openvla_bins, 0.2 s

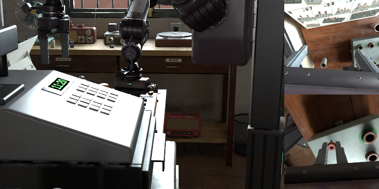R -32 63 1574, 1 97 25, -94 -7 32, 17. L -263 -116 1409, 0 97 25, 33 -24 91, 110. Base. Camera 561, 0 -97 -26

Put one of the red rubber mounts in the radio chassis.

128 131 128 128 128 128 15 128 128 128 128 128 128 255 128 128 128
